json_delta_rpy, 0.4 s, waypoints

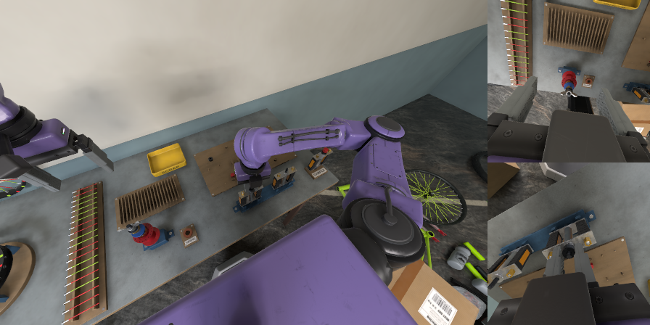R 326 -168 128, 0 0 -100, 23 97 0, 20. L 443 201 312, 0 0 -100, 0 -100 0, 94. Base. Head -27 55. Camera 115 -33 618, 52 -26 -82, -45 -89 0

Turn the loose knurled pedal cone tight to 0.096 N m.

{"right": {"position": {"x": -0.9, "y": 0.1, "z": -0.2}, "rotation": {"roll": -0.1, "pitch": 0.3, "yaw": -63.7}, "grip": 0.12}, "left": {"position": {"x": -0.1, "y": 0.6, "z": 0.3}}, "base": {"forward": 0.1, "left": 0.0, "turn_left": 0.0}}
